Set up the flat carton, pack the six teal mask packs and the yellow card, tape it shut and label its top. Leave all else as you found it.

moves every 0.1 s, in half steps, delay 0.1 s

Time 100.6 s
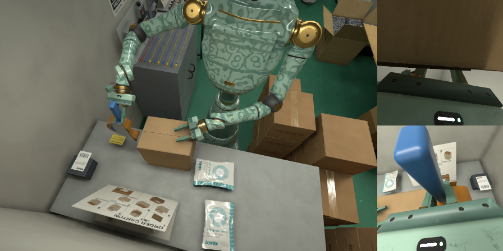C561 R418685360484558420401495516022e432656476 L479715358407532482519500402049e599694390

R516502502 L500506500500500500500
R530508504 L500510500
R534508506499500499500 L501512499
R528502506
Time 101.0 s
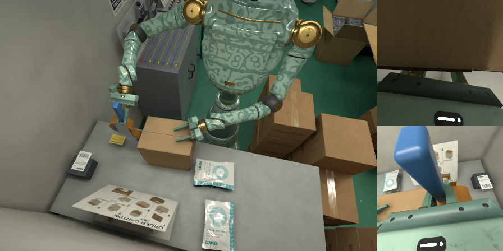C561 R422686361484558420401495516022e433657477 L479715358406531482519500402049e599694390

R521500504
R517500500
R514500497
R511500497
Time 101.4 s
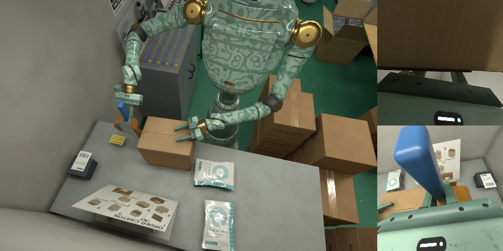C561 R426687362484557420401496517022e433658478 L479715358406531482519500402049e599693389

R509498497499500499500
hold
R504496499499500496500
hold
R506498500
R510498499 L503514500
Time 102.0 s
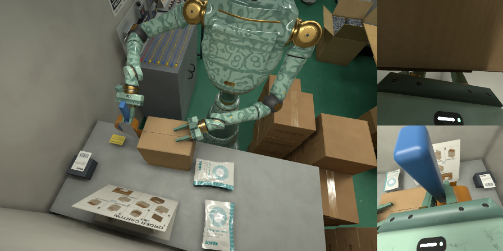C561 R427687361483557420402495517022e433658477 L479715358406531482519500402049e599693389

R514496497 L503516500
R516484496
R516470496499500496500
R518458496499500499500
